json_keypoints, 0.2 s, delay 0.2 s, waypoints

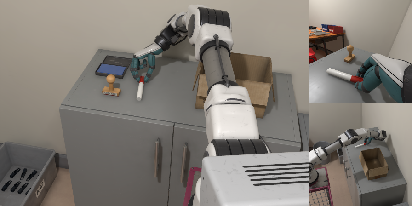R 612 -696 818, 0 46 -89, 98 16 8, 11, tips 15 31 124, 24 57 126, 6 57 125, -10 43 55. Camera 339 425 1585, 15 -78 -61, -98 -21 3
{"arm": {"points": [611.7, -751.8, 924.4, 596.4, -698.9, 816.6, 626.9, -694.0, 819.2], "thumb": [15.0, 30.9, 124.1], "index": [23.7, 56.6, 125.5], "middle": [5.8, 57.4, 124.9], "ring": [-10.2, 43.1, 55.2]}}

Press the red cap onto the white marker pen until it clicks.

{"arm": {"points": [612.0, -751.9, 924.8, 592.9, -700.0, 816.6, 630.2, -694.0, 819.6], "thumb": [14.8, 26.0, 124.3], "index": [23.8, 61.0, 126.0], "middle": [5.9, 61.6, 125.2], "ring": [-10.2, 42.2, 56.1]}}
